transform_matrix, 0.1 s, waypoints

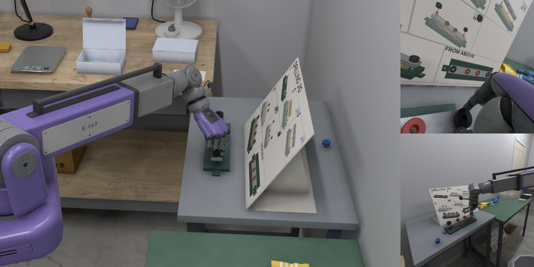R 613 244 906, 0 0 -100, 47 -88 0, 6, tips 10 28 122, 16 68 123, 7 32 69, -8 28 65, -17 31 56. Base. Camera 189 -968 1844, 24 79 -57, 96 -29 1
matrix: 0.882 0.471 0.002 0.613 0.471 -0.882 0.000 0.244 0.002 0.001 -1.000 0.906; gripper: 0.006; thumb: 0.010 0.028 0.122; index: 0.016 0.068 0.123; middle: 0.007 0.032 0.069; ring: -0.008 0.028 0.065; little: -0.017 0.031 0.056
base: 0.000 0.000 0.000

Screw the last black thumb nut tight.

matrix: 0.881 0.473 0.001 0.613 0.473 -0.881 -0.006 0.244 -0.002 0.006 -1.000 0.907; thumb: 0.011 0.028 0.122; index: 0.016 0.067 0.123; ring: -0.009 0.028 0.065; little: -0.017 0.031 0.055
